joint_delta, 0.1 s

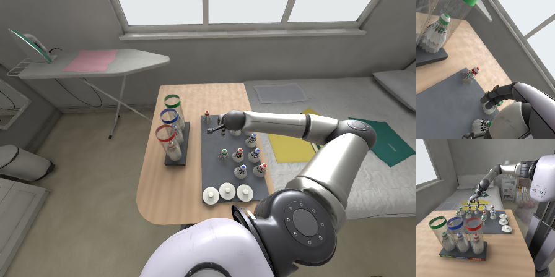R joints 90 76 75 127 44 66 -102, 462 -227 201, 0 0 -100, 97 -24 0, 50, tips 13 8 105, 20 71 105, 5 71 105, -9 34 55. Torso joints 836. Base. Head -21 57. Camera 116 -27 735, 50 -19 -84, -36 -93 0

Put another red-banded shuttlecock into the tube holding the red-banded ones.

R454602449553401475567501t500499500i500500500m500500500r500500500 B500500500
